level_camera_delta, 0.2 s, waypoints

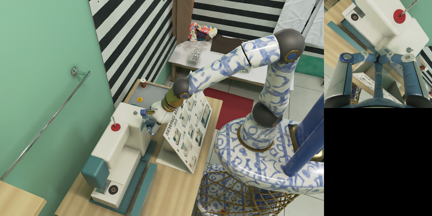R -58 800 564, -51 86 -1, 4 4 100, 5, tips 0 -12 133, 8 6 131, -7 6 131. Base. Camera 1102, 0 77 64, 100 1 0

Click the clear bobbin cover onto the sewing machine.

R484513448509472500495t500506496i497496497m504496496 B500500500
